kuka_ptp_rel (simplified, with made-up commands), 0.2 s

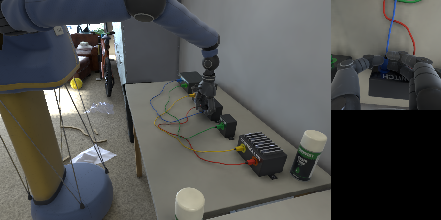R joints 100 30 -120 86 -66 11 40, 856 -218 38, -2 0 -100, -27 96 0, 5, tips 0 -16 158, 15 10 159, -15 13 160. Torso joints 732. Base. Camera 583 -1172 571, 7 88 -47, 100 -7 1

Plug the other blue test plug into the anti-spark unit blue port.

PTP_REL {A1 -0.16, A2 -0.45, A3 -0.01, A4 -1.06, A5 -0.05, A6 0.37, A7 -0.52}
GRIP(0.0)
